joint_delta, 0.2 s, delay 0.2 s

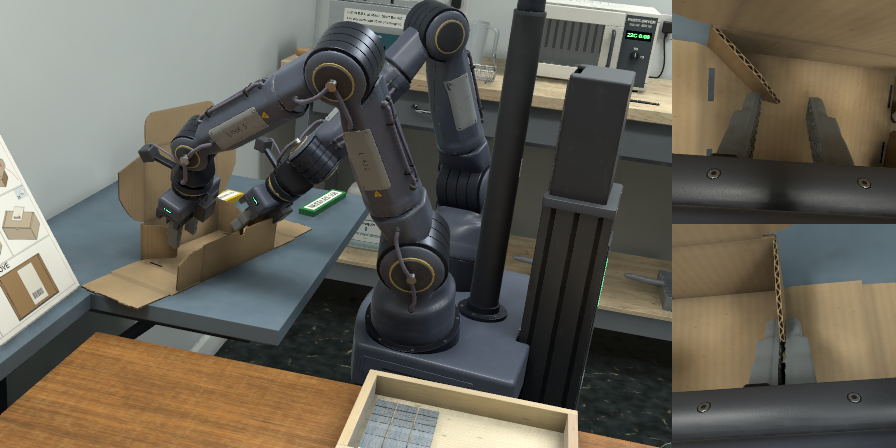R joints -70 44 -27 113 -66 35 113, 446 32 31, 68 -13 -72, -19 -98 0, 2. L joints 14 17 13 109 0 37 -13, 480 187 52, 31 -38 -87, -18 -93 33, 35. Torso joints 329. Base. Camera -246 1470 617, 31 -89 -34, -93 -36 9

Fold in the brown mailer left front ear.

R500504498502495493507498 L603526470381507726370465 B500500500
